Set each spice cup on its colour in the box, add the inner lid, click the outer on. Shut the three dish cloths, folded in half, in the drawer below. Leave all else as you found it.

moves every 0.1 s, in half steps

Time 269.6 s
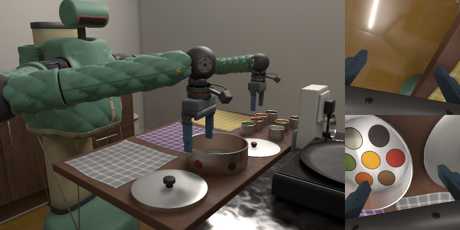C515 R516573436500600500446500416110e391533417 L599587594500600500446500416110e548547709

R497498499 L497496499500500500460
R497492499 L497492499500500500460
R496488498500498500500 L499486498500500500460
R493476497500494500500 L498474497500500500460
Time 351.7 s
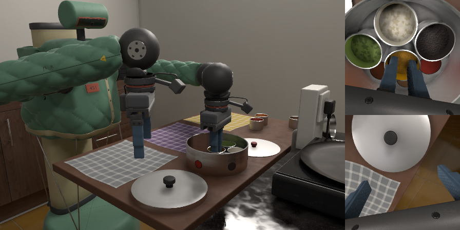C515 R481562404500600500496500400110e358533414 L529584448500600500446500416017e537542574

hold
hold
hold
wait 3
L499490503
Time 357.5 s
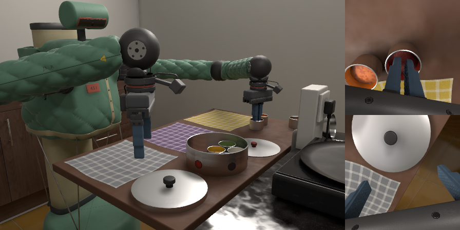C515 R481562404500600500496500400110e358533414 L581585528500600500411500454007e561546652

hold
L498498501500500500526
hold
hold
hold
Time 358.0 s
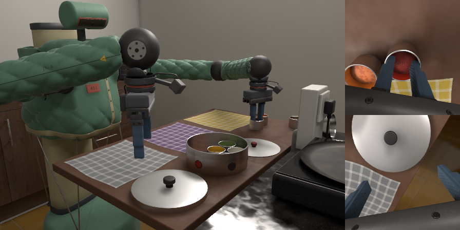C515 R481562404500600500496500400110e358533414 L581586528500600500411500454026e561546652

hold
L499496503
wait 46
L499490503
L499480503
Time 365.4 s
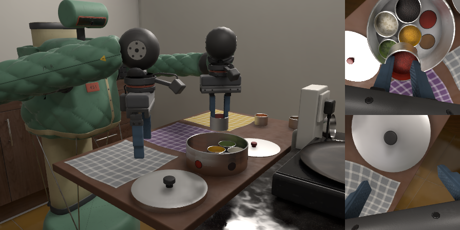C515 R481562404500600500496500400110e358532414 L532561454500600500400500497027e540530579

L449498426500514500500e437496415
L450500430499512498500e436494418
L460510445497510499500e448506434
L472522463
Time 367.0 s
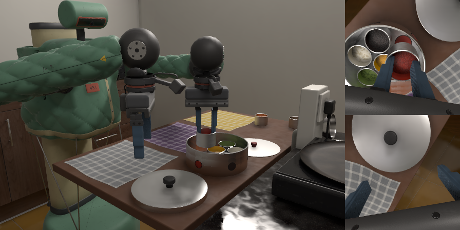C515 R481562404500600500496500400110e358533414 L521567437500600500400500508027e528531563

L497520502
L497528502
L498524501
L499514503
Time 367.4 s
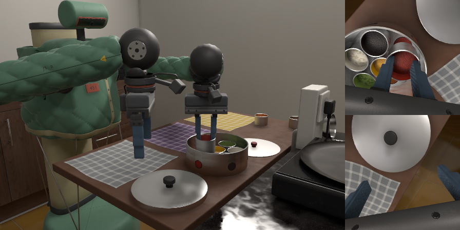C515 R481562404500600500496500400110e358533414 L520572437500600500400500508027e528534563

hold
hold
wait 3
L499498503
L499500503
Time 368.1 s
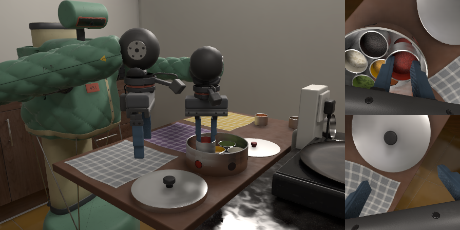C515 R481562404500600500496500400110e358533414 L521573437500600500400500508027e528534563

L498502504
L498504504
L499508503
L499508503
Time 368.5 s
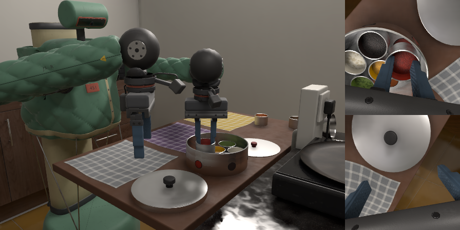C515 R481562404500600500496500400110e358533414 L520575437500600500400500508027e528536563

L499508503
L499508503
L499508503
L498508501
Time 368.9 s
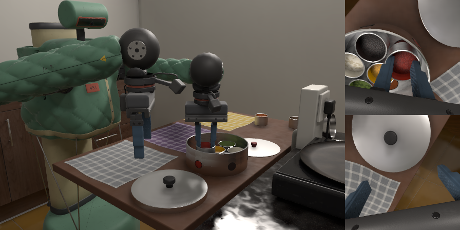C515 R481562404500600500496500400110e358533414 L520577437500600500400500508027e529537563

L498508501
L498508504
L498508504498500501500e492506491
L499508503e490508485
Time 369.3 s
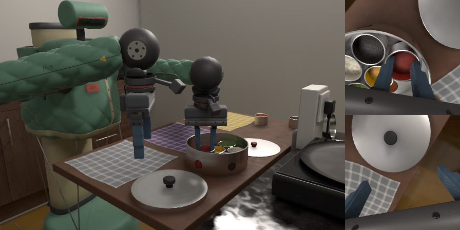C515 R481562404500600500496500400110e358533414 L520580437500600500400500508027e529538564

L499508503
L498508504
L499508503
L498506501
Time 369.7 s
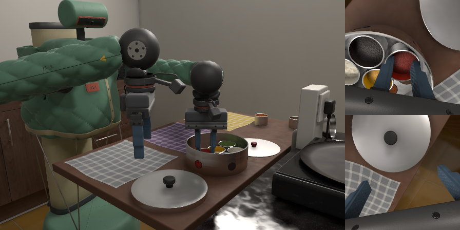C515 R481562404500600500496500400110e358532414 L520582437500600500400500508027e529539564

L498508501
L499508503
L499506503
L499502503
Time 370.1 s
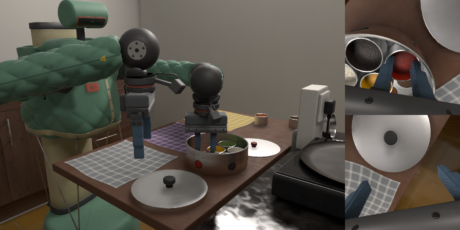C515 R481562404500600500496500400110e358532414 L520585437500600500400500508027e529541564

L499496503
hold
hold
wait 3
L498496504500500500482
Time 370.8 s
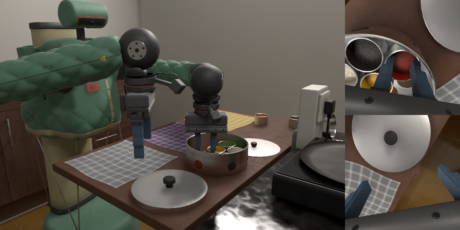C515 R481562404500600500496500400110e358532414 L520585437500600500400500508027e529541564

hold
hold
hold
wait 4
L498496501
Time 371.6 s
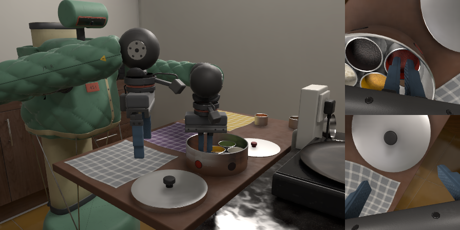C515 R481562404500600500496500400110e358532414 L520584437500600500400500508008e529541564

hold
hold
L499498503
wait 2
L499492503
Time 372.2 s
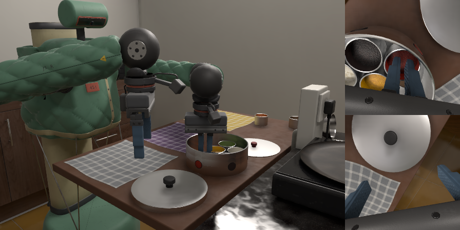C515 R481562404500600500496500400110e358532414 L520585437500600500400500508008e529541563

L499484503
L498470504
L498454504
L505438511
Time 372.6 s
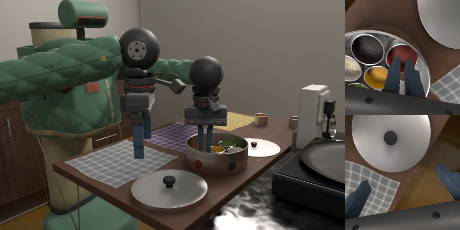C515 R481562404500600500496500400110e358532414 L520578437500600500400500508008e529538563

L513430523500498500500
L527440542500494500500e515476519
L539464563500490500500e532492539
L549488575500488500500e541510557
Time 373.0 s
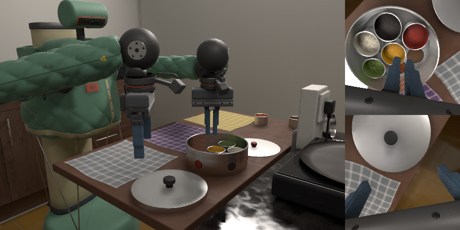C515 R481562404500600500496500400110e358532414 L527568447500600500400500503008e534533570

L550498577500488500500e540512555
L549498578500490500500
L549496578500490500500
L548498576500488500500
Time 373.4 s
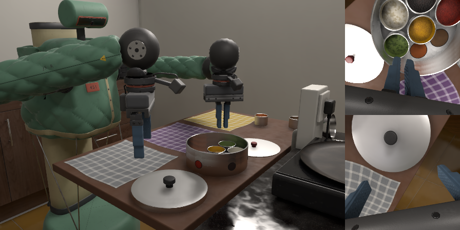C515 R481562404500600500496500400110e358532414 L537569462500600499400500495008e544535586

L550496577501488502500
L548496576501488502500e528506558
L550496580500488500500
L549496578500488500500
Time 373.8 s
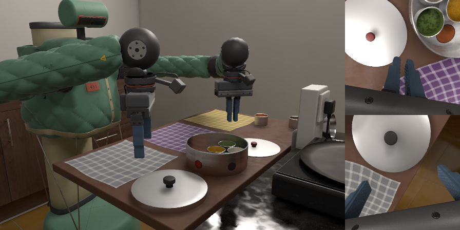C515 R481562404500600500496500400110e358532414 L547568478500600499401500486008e552535601

L548498576500490500500
L550498577500490500500
L550496577500488500500
L549496578501488502500e515506557
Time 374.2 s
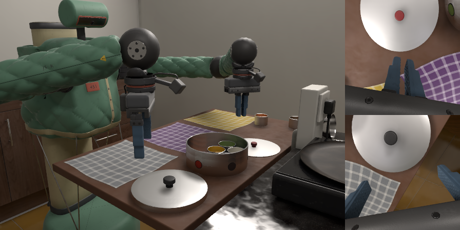C515 R481562404500600500496500400110e358532414 L557569492500600499402500479008e557538617

L548496576501488502500e514504559
L549496578502488499500e512508560
L550496577502490499500e511510558
L549498578500490500500e510510556
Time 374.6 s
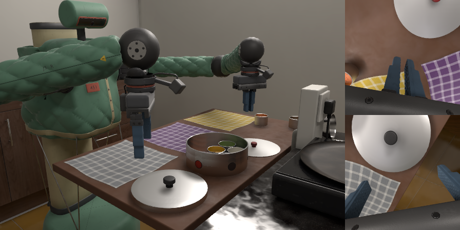C515 R481562404500600500496500400110e358533414 L567569507500600500404500471008e560538631

L549498578500488500500e506508559
L549500578500488500500e505508557
L550496577500488500500e504508555
L552494579500488500500e503506554
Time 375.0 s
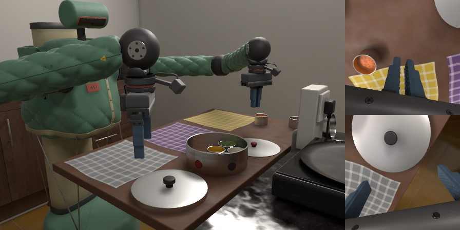C515 R482562404500600500496500400110e358533414 L579569525500600500407500462008e561539647

L549498578500488500500e501508555
L549502578500490500500e499510552
L548510574500490500500e498512547
L537524557500492500500e498518533
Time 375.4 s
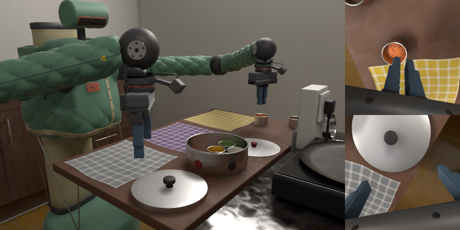C515 R481562404500600500496500400110e357533414 L589570540500600500411500455008e561540660

L519538531e499522516
L505538511500498500500
L499528503
L499512503
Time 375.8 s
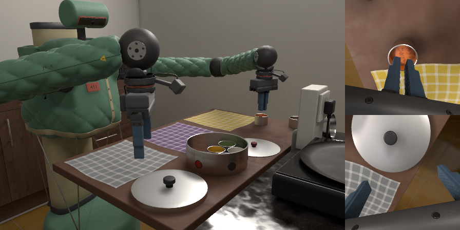C515 R481562404500600500496500400110e357533414 L590577542500600500411500454008e560543664

hold
hold
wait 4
L498500501
hold
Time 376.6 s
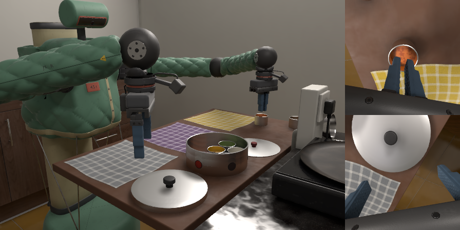C515 R481562404500600500496500400110e357532414 L590578542500600500411500454008e560543664

hold
hold
L499500503
L498504504
L496514505
